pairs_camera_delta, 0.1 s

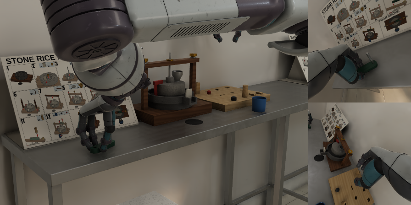R 304 -270 1576, -1 97 26, -98 -6 19, 40, tips 21 28 153, 34 88 154, 10 88 155. L -166 122 1112, -3 96 26, 85 16 -50, 20, tips 21 -37 153, 34 -77 155, 9 -77 154. Base. Camera 419, 0 -97 -25

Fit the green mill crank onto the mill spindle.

R: position x=+0 y=+0 z=+0 grip=-1 thumb thumb_x=+0 thumb_y=+0 thumb_z=+0 index index_x=+0 index_y=+0 index_z=+0 middle middle_x=+0 middle_y=+0 middle_z=+0 | L: position x=+13 y=-30 z=+13 rotation rx=+0.0 ry=+1.0 rz=+0.2 grip=-15 thumb thumb_x=+4 thumb_y=-32 thumb_z=-12 index index_x=-2 index_y=+16 index_z=-6 middle middle_x=-1 middle_y=+14 middle_z=-6 | base forward=+0 left=+0 turn_left=+0.0
